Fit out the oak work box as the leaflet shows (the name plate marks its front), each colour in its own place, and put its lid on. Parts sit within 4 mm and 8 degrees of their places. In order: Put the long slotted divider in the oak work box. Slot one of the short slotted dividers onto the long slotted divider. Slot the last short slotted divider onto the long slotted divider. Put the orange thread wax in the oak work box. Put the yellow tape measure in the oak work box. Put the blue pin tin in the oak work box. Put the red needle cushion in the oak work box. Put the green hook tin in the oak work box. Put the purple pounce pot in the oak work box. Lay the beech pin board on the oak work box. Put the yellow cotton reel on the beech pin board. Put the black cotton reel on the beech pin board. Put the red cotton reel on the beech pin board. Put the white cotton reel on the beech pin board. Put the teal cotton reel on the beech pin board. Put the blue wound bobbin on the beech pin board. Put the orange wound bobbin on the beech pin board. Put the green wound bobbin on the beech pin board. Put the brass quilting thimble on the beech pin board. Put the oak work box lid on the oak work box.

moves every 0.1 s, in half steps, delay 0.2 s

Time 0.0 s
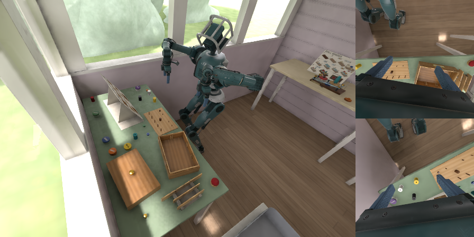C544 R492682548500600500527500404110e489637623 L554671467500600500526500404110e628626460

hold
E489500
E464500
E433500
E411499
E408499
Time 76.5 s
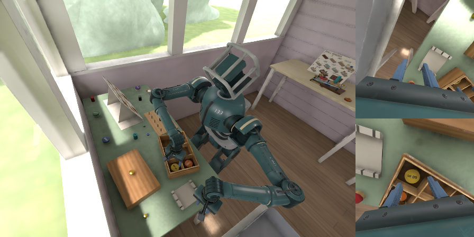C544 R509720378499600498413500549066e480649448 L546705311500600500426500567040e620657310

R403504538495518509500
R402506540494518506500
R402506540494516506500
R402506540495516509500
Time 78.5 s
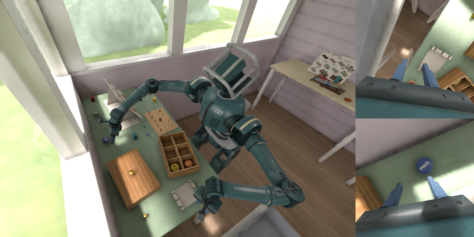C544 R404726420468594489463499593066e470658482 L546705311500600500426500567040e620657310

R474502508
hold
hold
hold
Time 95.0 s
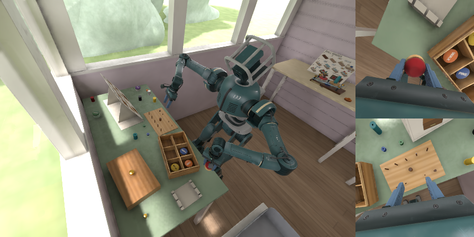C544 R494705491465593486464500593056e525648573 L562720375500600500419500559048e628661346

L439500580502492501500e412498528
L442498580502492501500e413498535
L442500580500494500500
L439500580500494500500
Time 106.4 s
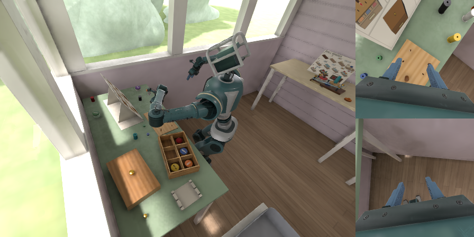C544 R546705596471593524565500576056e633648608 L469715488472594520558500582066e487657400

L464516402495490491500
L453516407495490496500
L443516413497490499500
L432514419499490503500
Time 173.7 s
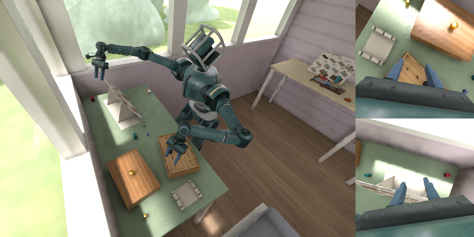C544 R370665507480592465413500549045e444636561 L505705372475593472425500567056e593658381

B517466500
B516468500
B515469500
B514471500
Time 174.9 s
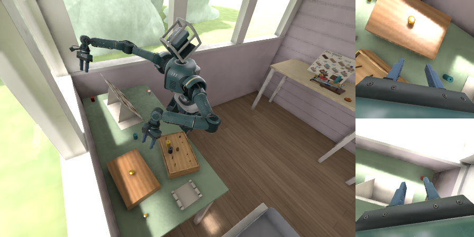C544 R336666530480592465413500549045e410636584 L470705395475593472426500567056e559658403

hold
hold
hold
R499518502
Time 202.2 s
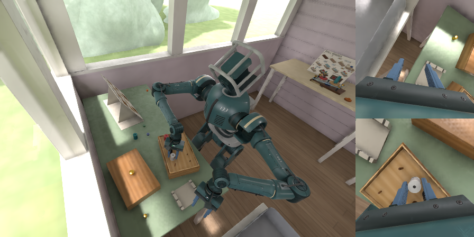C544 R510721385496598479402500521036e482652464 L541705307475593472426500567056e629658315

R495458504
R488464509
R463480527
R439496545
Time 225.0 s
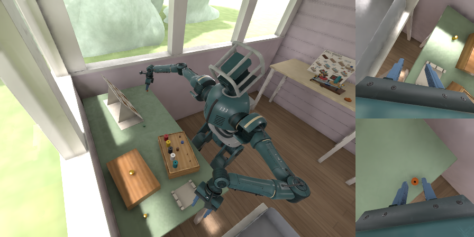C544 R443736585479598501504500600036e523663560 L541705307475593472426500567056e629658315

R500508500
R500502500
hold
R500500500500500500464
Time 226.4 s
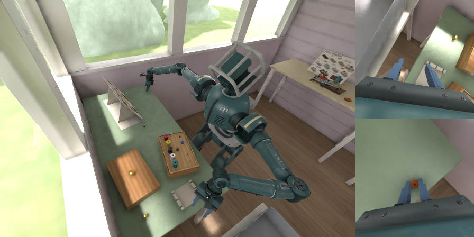C544 R443740585479598501504500600020e522663560 L541705307475593472426500567056e629658315

R510418476500488500500
R518422453501486498500
R526438432501486498500
R532464414498486499500e544514512
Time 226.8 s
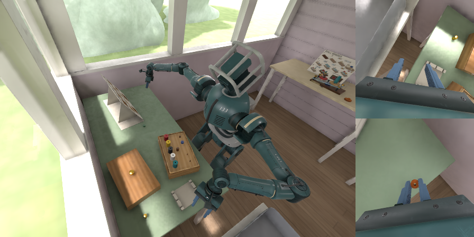C544 R443726582478598500499500600020e527663562 L541705307475593472426500567056e629658315

R535486405498486499500
R535498400498488499500
R536502398498488499500
R538502397498488499500e517506503
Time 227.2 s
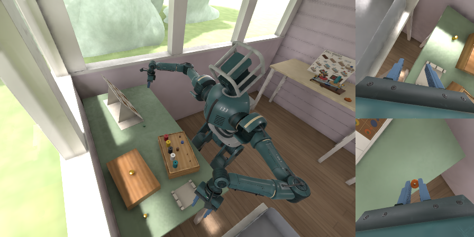C544 R450716565478598499488499599020e537665565 L541705307475593472426500567056e629658315

R536502396498488499500e511508502
R538502397498488499500e504504500
R539502398498488499500e498498499
R536502398498488499500e489496498
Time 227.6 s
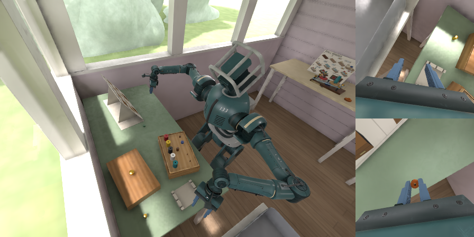C544 R459716540478598497479499598020e542666566 L541705307475593472426500567056e629658315

R536502398498488499500e480494498
R536502398499488497500e469498493
R535500400499488497500
R534500402498488499500
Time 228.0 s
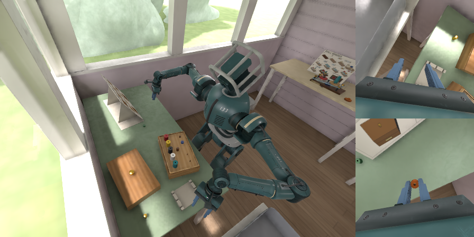C544 R466716520479598495471499596020e540665566 L541705307475593472426500567056e629658315

R537502401498488499500
R537500401500488500500
R536500403500488500500
R537500401498488499500
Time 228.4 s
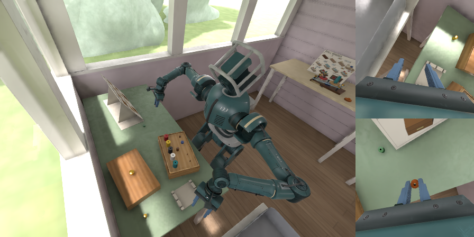C544 R474716498480598493462499593020e529662563 L541705307475593472426500567056e629658315

R541500403498488499500
R544500405500488500500
R548500407500490500500
R553500410498490499500e419476417
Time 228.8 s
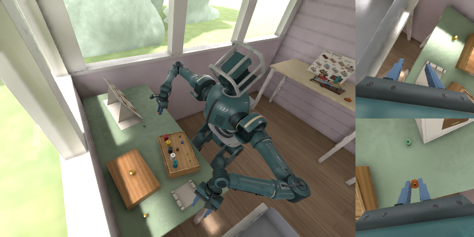C544 R484716474481598491453499588020e507657551 L541705307475593472426500567056e629658315

R557498411497488501500e422476408
R558498413499488502500e426482396
R560500414500488500500e434484380
R560500414498488499500e447486374
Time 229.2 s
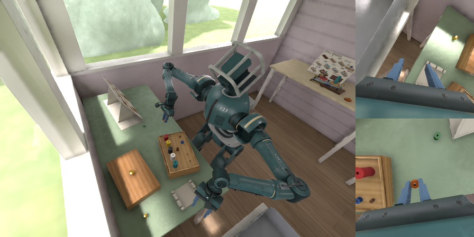C544 R495716456481598489447499585020e493653536 L541705307475593472426500567056e629658315

R561500413498488499500
R560500414498488499500
R560500414500488500500
R561500413500488500500e496494368
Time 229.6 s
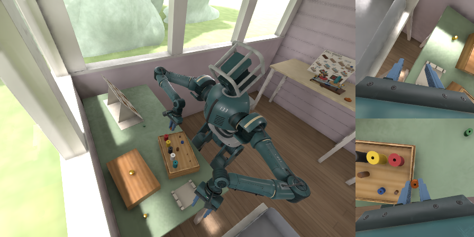C544 R508716437482598487439499579020e480650508 L541705307475593472426500567056e629658315

R561500413498488499500e511494374
R560500414498488499500
R560498417498490499500
R555498423498490499500
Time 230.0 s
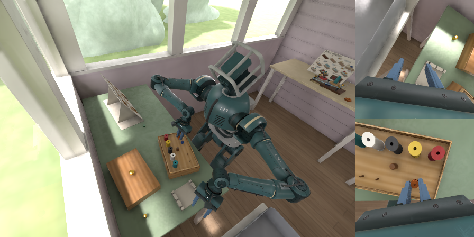C544 R522716418484598486432499574020e479649479 L541705307475593472426500567056e629658315

R546500434500490500500
R533500452500492500500
R522500471
R510500487
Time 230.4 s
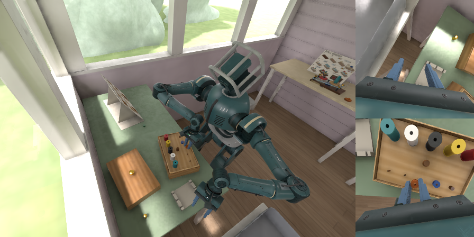C544 R534716401485598485427499568020e485651457 L541705307475593472426500567056e629658315

R502500497
hold
R500500500
hold
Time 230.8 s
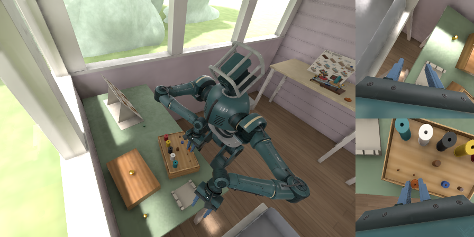C544 R537716397486598484426500567020e487651453 L541705307475593472426500567056e629658315

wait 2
R490506489
R483514481
R486520485
R491522492
R496520495
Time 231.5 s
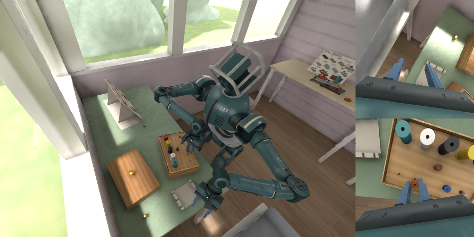C544 R535718394486598485426500567020e487652453 L541705307475593472426500567056e629658315

R498520499
R500520500
R500516500
R500510500
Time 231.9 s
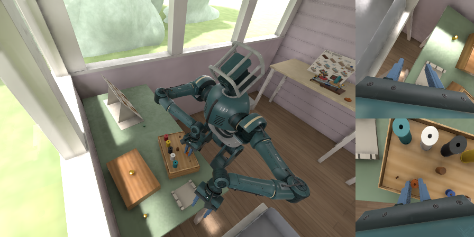C544 R534723394486598485426500567020e487655453 L541705307475593472426500567056e629658315

hold
hold
R500502500500500500510
R500502500500500500507
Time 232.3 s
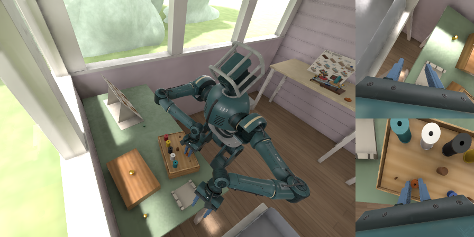C544 R534725394486598484426500567020e487656452 L541705307475593472426500567056e629658315

R500500500
hold
R500490500500500500517
R500476500
R495470509500504500500e498474508
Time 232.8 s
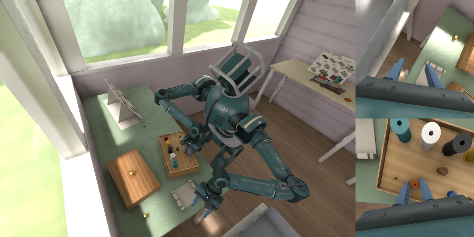C544 R534725394486598484426500567028e487656452 L541705307475593472426500567056e629658315

R487472522500512500500e490476522
R474480545500522500500
R458490568500530500500
R449498583500534500500
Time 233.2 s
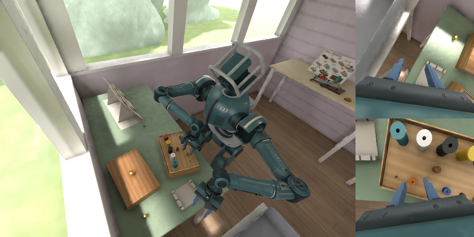C544 R532719397485598485430500572044e485652458 L541705307475593472426500567056e629658315

R447502590500534500500
R447504590501534498500
R446504589503532499500e484496602
R442504587502532501500e494496605
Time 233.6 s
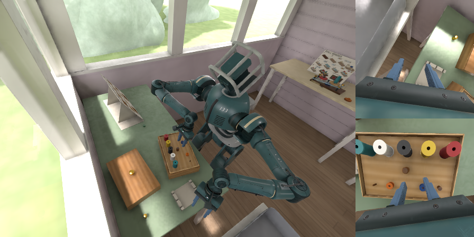C544 R522718413482598488448500585044e480651472 L541705307475593472426500567056e629658315

R436504581500534500500e503500609
R430504575500534500500
R423502568502534501500
R420504562502534501500
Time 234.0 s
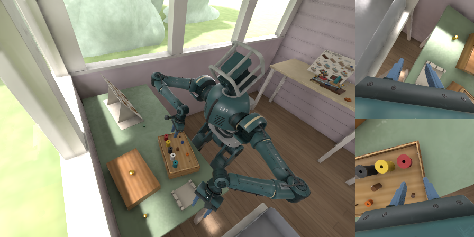C544 R507719434480598494475501597044e479652503 L541705307475593472426500567056e630658315

R415504554502534501500
R411502549500532500500
R409502548500532500500
R410502547502534501500e519498539
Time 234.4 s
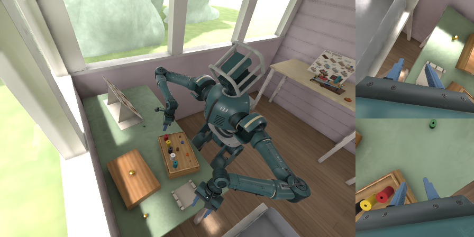C544 R488720447479598500501500600044e484654522 L541705307475593472426500567056e630658315

R409504544502534501500e514496524
R412508543500532500500
R416514544500534500500
R429524537499534502500
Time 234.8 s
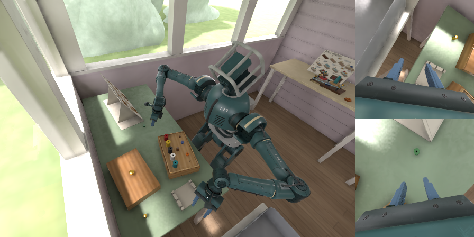C544 R468721457480598506526500597044e488654529 L541705307475593472426500567056e630658315

R447534527501530503500
R469538517502522501500
R487534506500514500500
R496522502499508502500
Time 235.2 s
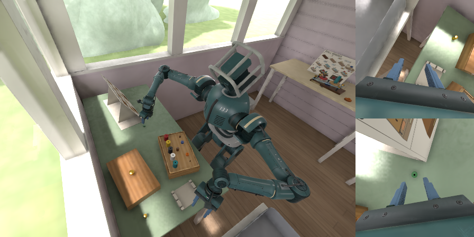C544 R455726464482598510546500589044e488656529 L541705307475593472426500567056e629658315

R500510500
hold
hold
hold
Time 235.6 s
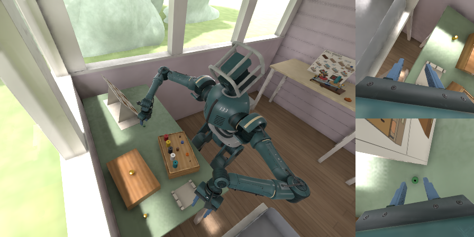C544 R453731465482598511553500585044e487658528 L541705307475593472426500567056e629658315

hold
R498510499500500500492
R498524499
R498534499
R499536502
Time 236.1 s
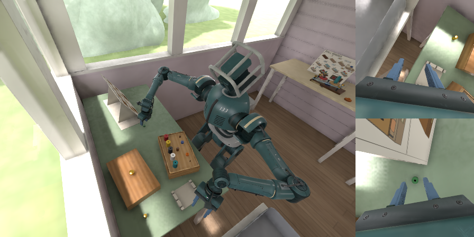C544 R453732465482598511553500585036e487658527 L541705307475593472426500567056e629658315

R499528502500502500500
R500518500
R500510500
R500504500
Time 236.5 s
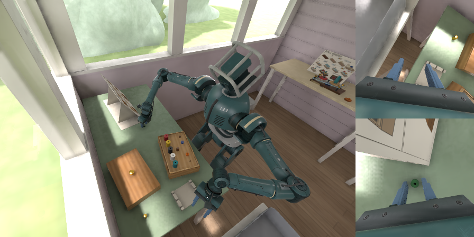C544 R453739465482598511553500585036e486661526 L541705307475593472426500567056e629658315

hold
R500498500500500500464
hold
R500500500
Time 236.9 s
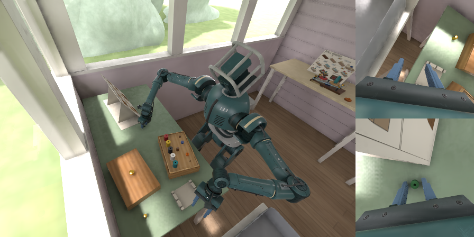C544 R453740465482598511553500585036e486661526 L541705307475593472426500567056e629658315

hold
hold
hold
hold
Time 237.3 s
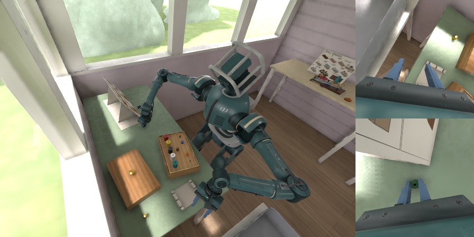C544 R453740465482598511553500585020e486661526 L541705307475593472426500567056e629658315

hold
R500480500500496500500e501486503
R498458499500492500500
R500430496500486500500
R506412494501476498500
R517410482500468500500
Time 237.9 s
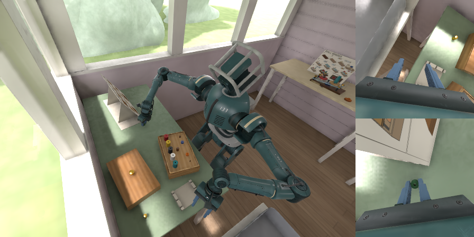C544 R453734465482598510549500587020e487658527 L541705307475593472426500567056e629658315

R533420468500466500500
R550442451501466498500
R564464438501466498500e485478470
R572482433500470500500e481480461
